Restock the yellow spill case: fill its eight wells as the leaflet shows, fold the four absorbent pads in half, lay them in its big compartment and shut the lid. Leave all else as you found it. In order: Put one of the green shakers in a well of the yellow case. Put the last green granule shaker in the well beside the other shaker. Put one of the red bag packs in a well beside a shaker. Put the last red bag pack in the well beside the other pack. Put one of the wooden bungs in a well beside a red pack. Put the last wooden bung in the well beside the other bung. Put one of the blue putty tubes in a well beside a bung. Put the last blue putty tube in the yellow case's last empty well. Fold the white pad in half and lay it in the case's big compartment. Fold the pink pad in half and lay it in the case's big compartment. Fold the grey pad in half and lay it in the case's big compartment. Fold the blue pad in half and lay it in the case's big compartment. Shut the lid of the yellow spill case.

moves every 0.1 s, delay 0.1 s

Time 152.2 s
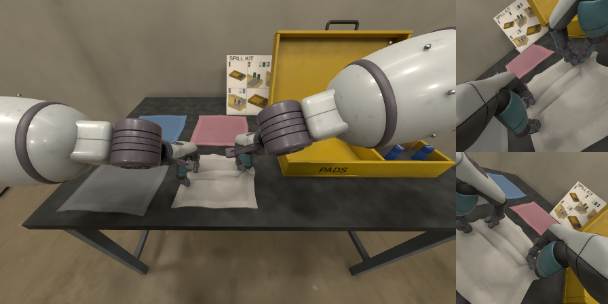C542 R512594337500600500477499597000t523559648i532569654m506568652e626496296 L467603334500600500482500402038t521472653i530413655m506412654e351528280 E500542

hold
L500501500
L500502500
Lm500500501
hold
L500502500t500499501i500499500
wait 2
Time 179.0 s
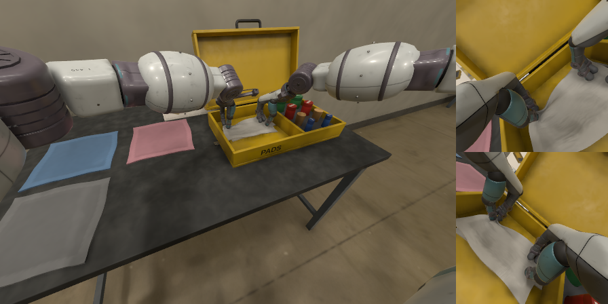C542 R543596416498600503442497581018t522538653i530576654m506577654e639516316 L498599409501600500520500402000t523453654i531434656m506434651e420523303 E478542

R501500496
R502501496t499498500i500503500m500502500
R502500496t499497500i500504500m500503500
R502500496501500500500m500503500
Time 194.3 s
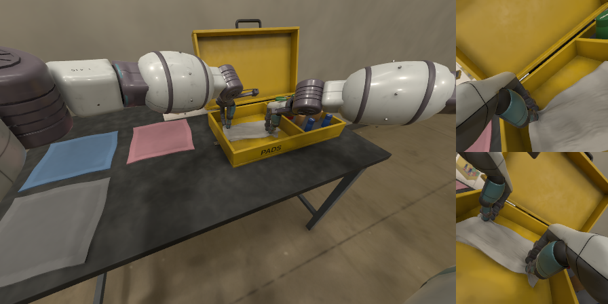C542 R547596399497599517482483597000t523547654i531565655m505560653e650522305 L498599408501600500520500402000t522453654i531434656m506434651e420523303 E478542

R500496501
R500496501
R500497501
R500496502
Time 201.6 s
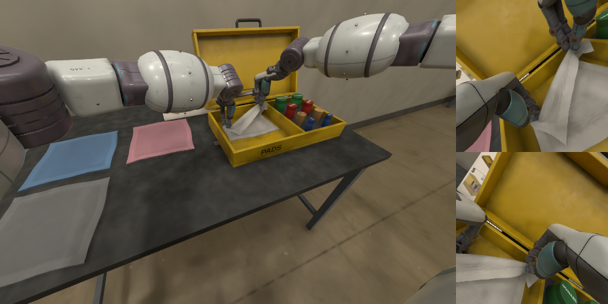C542 R538578433496600508455491589000t523547654i531565655m505559652e628507323 L498598408501600500520500402000t522453654i531434656m506434651e420522303 E478542

R510503481
R509504481499500500500
R509507481498501500500
R508509482498502500500
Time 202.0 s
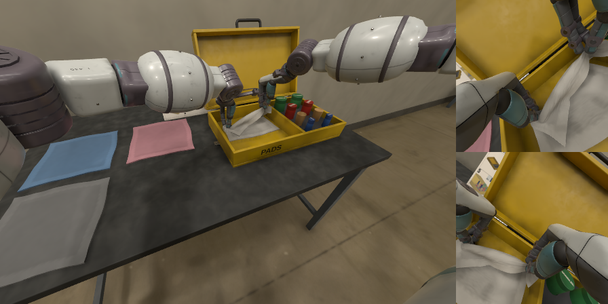C542 R542580425496600508456491589000t523547654i531565655m505559652e635509317 L498598408501600500520500402000t522453654i531434656m506434651e420522303 E478542

R508511483498502499500
R508512484498502499500
R507512485498501499500
R506512487
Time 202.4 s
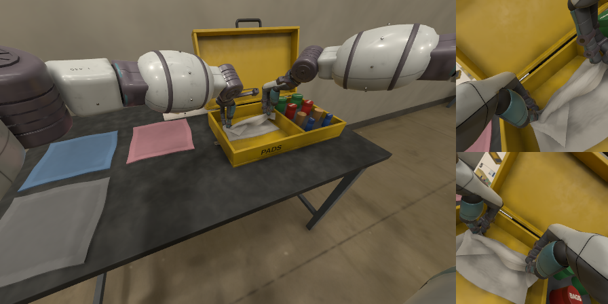C542 R546584418497600506458494591000t523547654i531565655m505559652e640511313 L498598408501600500520500402000t523453654i531434656m506434651e420522303 E478542

R505512488
R504513489
R504512491
R504511492499500500500
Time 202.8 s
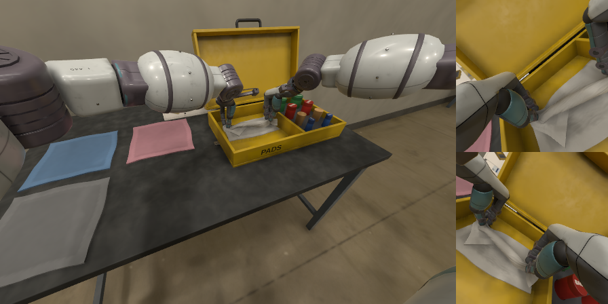C542 R548589413498600505458494591000t523547654i531565655m505559652e644514311 L498598408501600500520500402000t523453654i531434656m506434651e420522303 E478542

R504510493
R503510494
R502508496
R502505497
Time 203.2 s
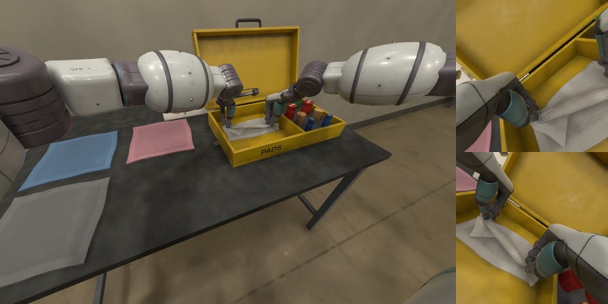C542 R549594410498600504458495591000t523547654i531565655m505559652e646516309 L498598408501600500520500402000t523453654i531434656m506434651e420522303 E478542

hold
hold
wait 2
R500503500e501504500
R500505500t502530487i497482492m501498498
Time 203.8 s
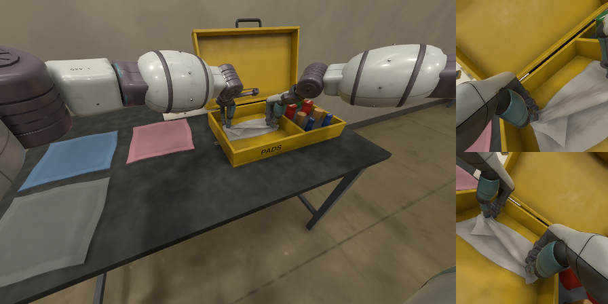C542 R549594409498600504458495591000t523547654i531565655m505559652e646517308 L498598408501600500520500402000t523453654i531434656m506434651e420522303 E478542

R500507500t500508495i498500497m500512501
Rt499489499i499515499m500523502
R500503500t500484500i502515500m501520502
Rt500481501i501518500m502519502
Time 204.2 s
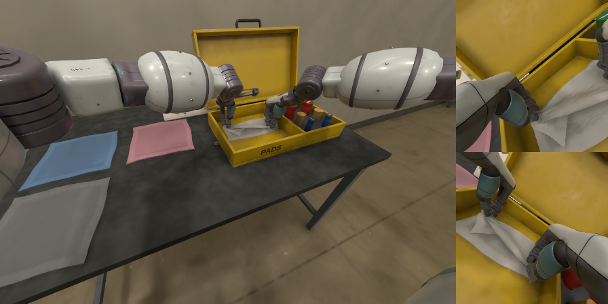C542 R549596409498600504458495591001t521548652i529570654m505569653e646518309 L498598408501600500520500402000t523453654i531434656m506434651e420522303 E478542

Rt500490500i501509500m501507500
R500499500t500498500m500502500
R500498500
R500497500i500499500
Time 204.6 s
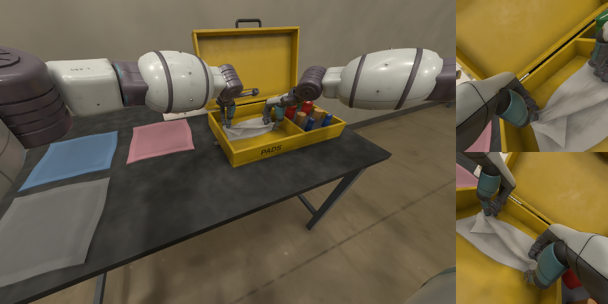C542 R549596409498600504458495591034t521531653i530585654m506585654e646518309 L498598408501600500520500402000t523453654i531434656m506434651e420522303 E478542

hold
hold
hold
R499497501
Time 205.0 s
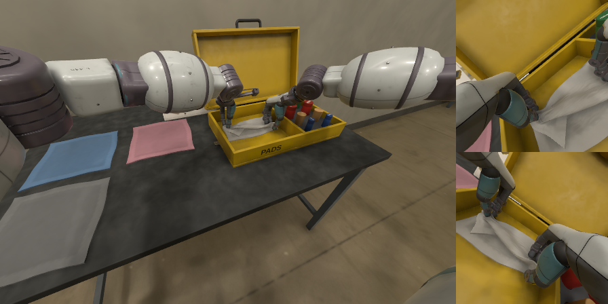C542 R550596409498600504458495591031t521532653i530584654m506584654e646518309 L498598408501600500520500402000t523453654i531434656m506434651e420522303 E478542

R499493501
R500489501
R500487501
R498488505500499500500
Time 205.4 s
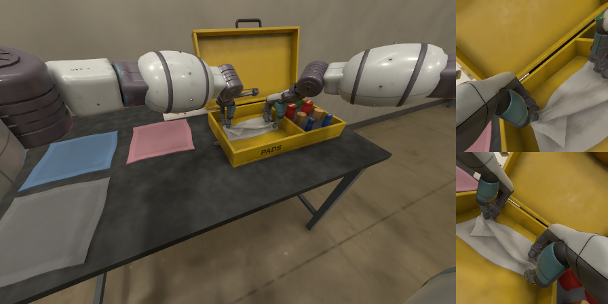C542 R549592409498600504458495591031t521532653i530584654m506584654e646517308 L498598408501600500520500402000t523453654i531434656m506434651e420522303 E478542

R495492511500498500500
R492497518499496499500
R491501522498495499500
R490503523498494499500
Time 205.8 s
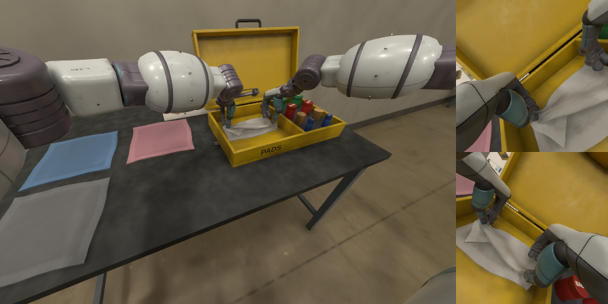C542 R547590415498600503454496589031t521532653i530584654m506584654e643515311 L498598408501600500520500402000t523453654i531434656m506434651e420522303 E478542

R491503523499495499500
R492502519499496500500
R495501513499497500500
R497501507
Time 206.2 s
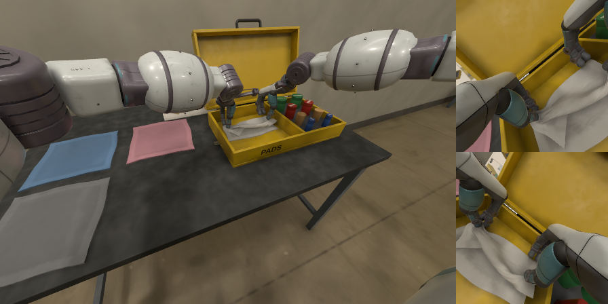C542 R543591423499600500448499586031t521532653i530584654m506584654e635511318 L498598408501600500520500402000t523453654i531434656m506434651e421522303 E478542

R499500502
hold
hold
R500497501t500501500m500499500
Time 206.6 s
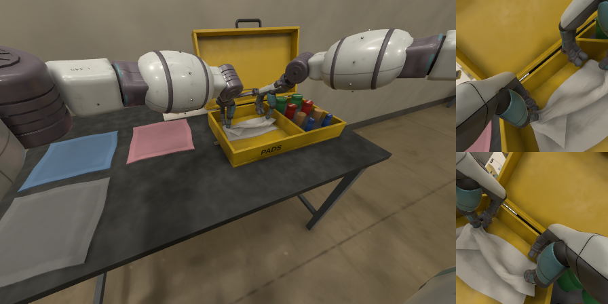C542 R543591424499600500448499585031t521532653i530584654m506584654e633511320 L498598408501600500520500402000t523453654i531434656m506434651e420522303 E478542

R500495501i500501500m500499500
R499493503t501506499i500498500m500498500
R498494505t500501500i500500501m500499500
R497499507t500501500i499500500
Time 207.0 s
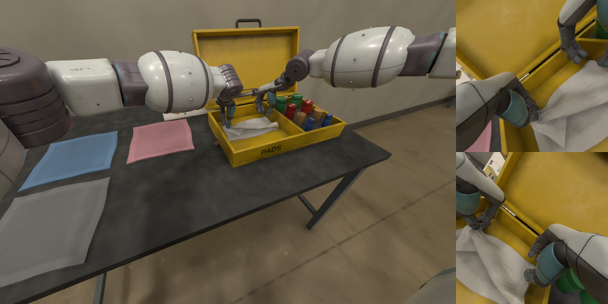C542 R543588425499600501448499585028t522535653i530584654m506583654e633510320 L498598408501600500520500402000t523453654i531434656m506434651e420522303 E478542

R498505508t500506499i500496499m500497499
R499509505t500499500i500498500m499500500
R500510502m500501500
R500510500e501507501
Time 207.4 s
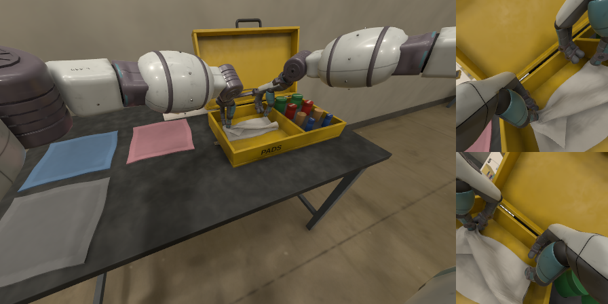C542 R542590427499600500448499585024t522537652i530581654m505581654e631510322 L498599408501600500520500402000t523453654i531434656m506434651e420522303 E478542

R500508500m500501500e501507501
R500505500e500503501
hold
hold
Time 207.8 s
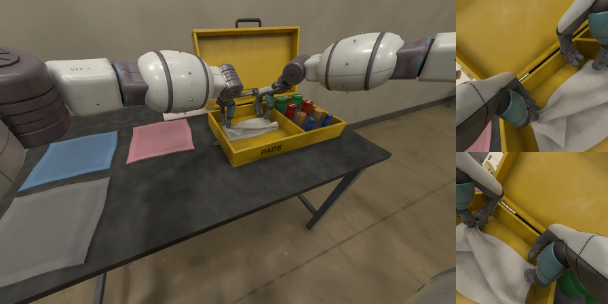C542 R542593427499600500448499585027t521534653i530582655m505583654e631512322 L498598408501600500520500402000t523453654i531434656m506434651e420523303 E478542

hold
R500502495
R500503491
R500505492
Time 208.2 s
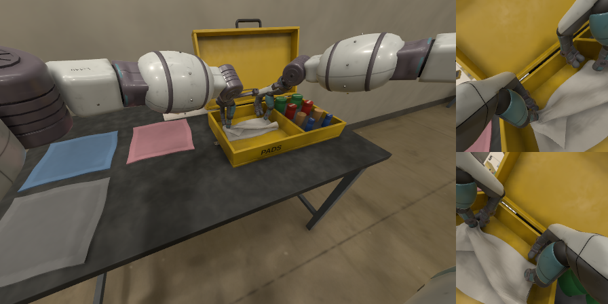C542 R542594426499600501448499585028t521534653i530582655m505583654e631512322 L498599408501600500520500402000t523453654i531434656m506434651e421522303 E478542

R500507495
R500508498
R500507500
hold
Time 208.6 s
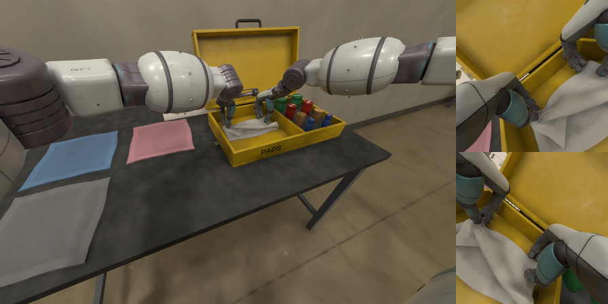C542 R542596424499600501448499585028t521534653i530582655m505583654e632513321 L498599408501600500520500402000t523453654i531434656m506434651e420522303 E478542

hold
R500501500
hold
Rt500500501
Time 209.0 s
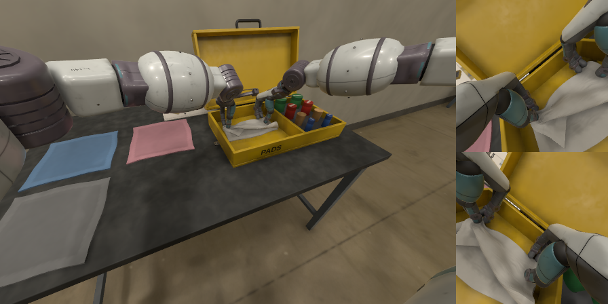C542 R542597424499600501448499585028t521534653i530582655m505583654e632513321 L498599408501600500520500402000t523453654i531434656m506434651e420523303 E478542

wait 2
R500502500t500499500
hold
R500503500
hold
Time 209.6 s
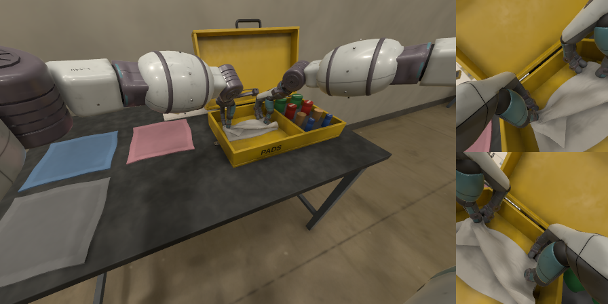C542 R542597424499600501448499585027t521534653i530582655m505582654e632513321 L498599408501600500520500402000t523453654i531434656m506434651e420523303 E478542

hold
hold
R500503500
Rm501500501
hold
Rt500498500i500501500
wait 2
R500503501499500499500
R500504501497500498500m499500500
R499504502496500497500
R499504502495500497500
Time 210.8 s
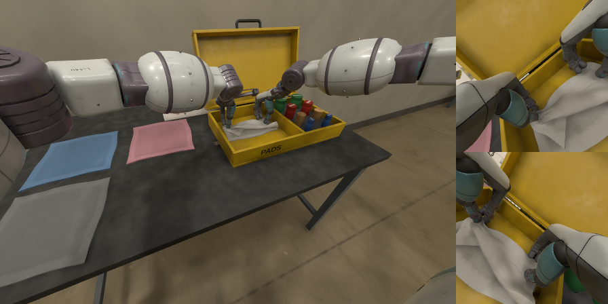C542 R542597424500600499448501585028t521534653i530582655m506582655e631513322 L498598409501600500520500402000t523453654i531434656m506434651e420523303 E478542

R500504501496500498500
hold
Rt501500501i499501500m500502501
hold
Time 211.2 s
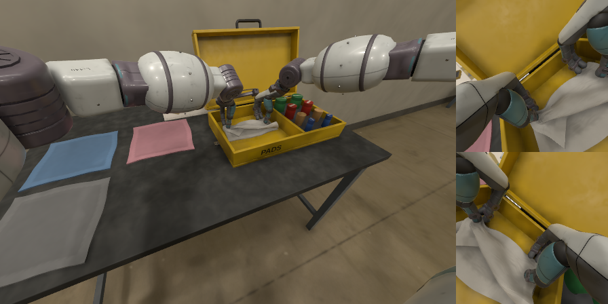C542 R541597425503600495448506585028t521533653i530582654m506581654e628512324 L498598409501600500520500402000t523453654i531434656m506434651e420523303 E478542

hold
Ri500501500
Rt501500500m500502501
Rt500506499i501498500m500497500
Rt500507499i501497500m500496500
Rm500496500
R500503500t500505500i500497501m500496501
Rt500504500i500497501m500496501
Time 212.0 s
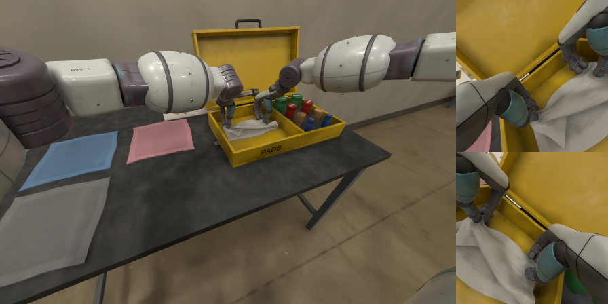C542 R542598425503600495448506585020t521538653i530580654m506578654e628512324 L498598409501600500520500402000t523453654i531434656m506434651e420523303 E478542

Rt500505500i500496500m500496500
R501504500t500506500i500494500m500494500
Rt500506500i500494500
Rt500507500i500494500m500495500
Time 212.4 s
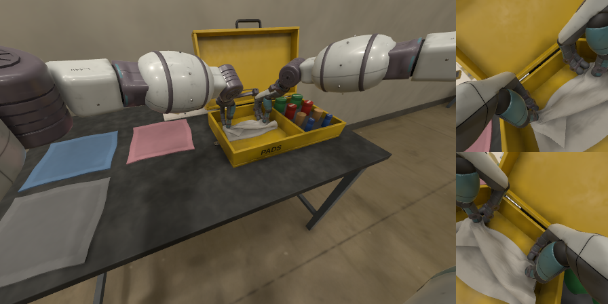C542 R541597425503600495448506585013t521541654i530576655m506574655e628512324 L498598409501600500520500402000t523453654i531434656m506434651e420523303 E478542

Rt500508499i500493499m500494499
Rt500508499i500493500m500494500
Rt500503499i500493500m500494500
Ri500493499m500494500
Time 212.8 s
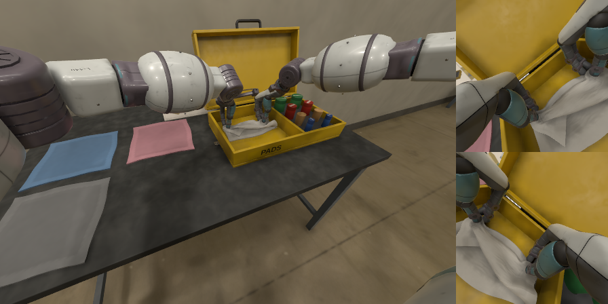C542 R541597425503600494448506585003t521545654i530569655m506568655e628512324 L498598409501600500520500402000t523453654i531434656m506434651e420523303 E478542

R501504500t500505498i500493498m500496499
Rt501518495i499489496m501495497
Rt503531489i499481492m501492495
Rt505541482i498475488m501488493
hold
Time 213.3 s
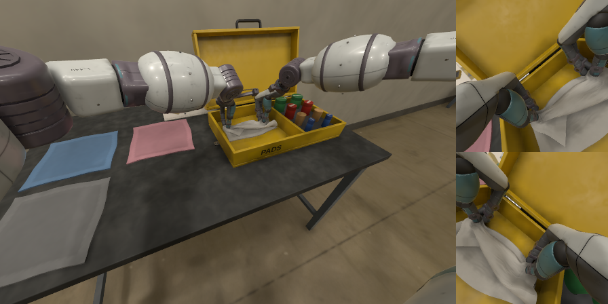C542 R541597425503600494448507585000t522545654i531566656m506565655e628512324 L498598409501600500520500402000t523453654i531434656m506434651e420523303 E478542

hold
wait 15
R501502500 L500500500
R501501500 L500499500
R500498500 L500496500
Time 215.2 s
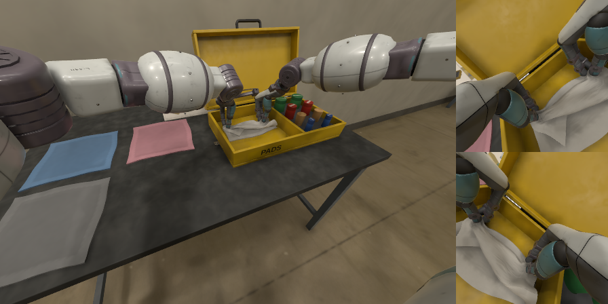C542 R542597425503600494448507585000t521546654i531566655m505565655e628512324 L498598408501600500520500402000t522453654i531434656m506434651e420522303 E478542

R500495500 L501494499
R500493500 L501491498
R501491500 L501490497
R501489499500499500500t505538483i497475488 L502488496e499490498
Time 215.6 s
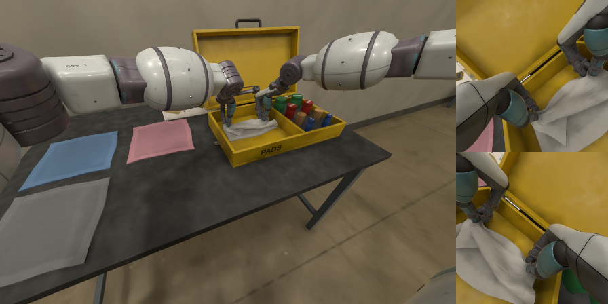C542 R542595424503600494448507585000t521547654i531566655m505565655e628511324 L499595408501600500520500402000t522453654i531434656m506434651e420521303 E478542

R501487498 L503487493e499488498
R502485496501498500500 L504484491e498487497
R503483493502498501500 L504482489
R504480491503497502500 L505480488
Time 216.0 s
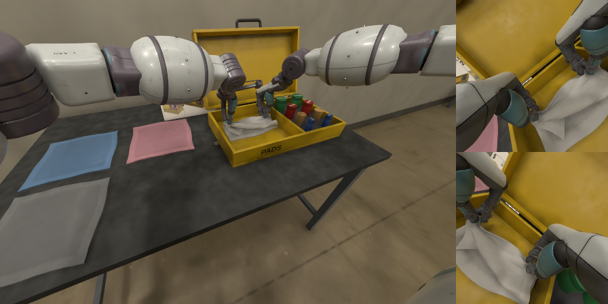C542 R542590423503600495446506584000t521547654i531566655m505565655e630510322 L500590405501600500520500402000t522453654i531434656m506434651e419517302 E478542

R505481490502497501500 L505483487
R505480490502497501500 L506483487
R504480489501497501500 L505483487
R505482488501498501500 L506484486e499485496
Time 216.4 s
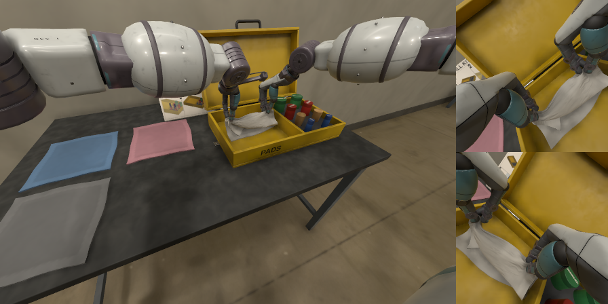C542 R544582419501600499443502582000t521547654i531566656m505565655e636510317 L502583399501600500520500402000t522453654i531434656m506434651e418513301 E478542

R505482486 L506484485
R507484484 L507485484
R506483485 L506485484
R506486485 L506486485
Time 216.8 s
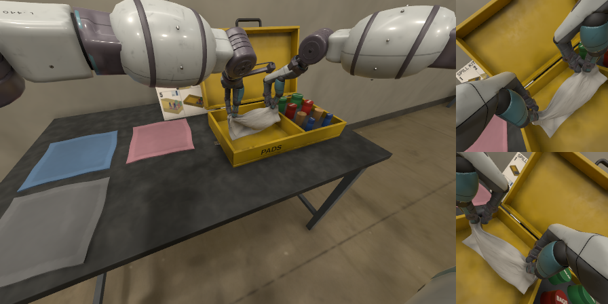C542 R547573413501600500442500581000t521547654i531566656m505565655e641510312 L505575393501600500520500402000t522453654i531434656m506434651e416506299 E478542

R505488486 L506488486
R505490490 L505491490
R503494493 L503495493
hold
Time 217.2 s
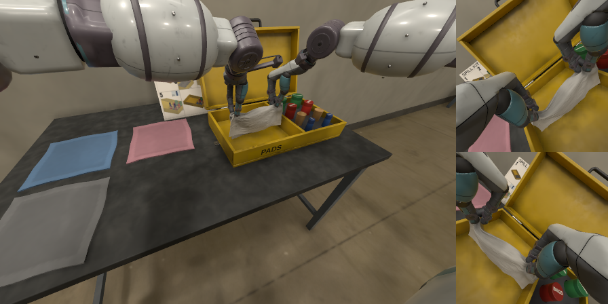C542 R549569408501600500442500581000t521547654i531566656m505565655e646511308 L507570388501600500520500402000t522453654i531434656m506434651e416503297 E478542

hold
hold
hold
hold
